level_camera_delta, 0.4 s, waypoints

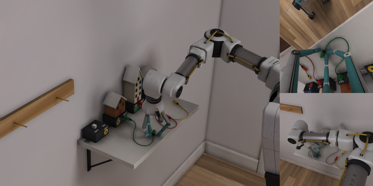R 81 1081 1577, 0 96 27, -98 -4 17, 15, tips 0 -29 199, 6 3 200, -6 4 200. Base. Camera 1095, 2 49 87, 100 -3 0

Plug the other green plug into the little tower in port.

R502506500500499500485t500504500i496498500m504498500 B500501500
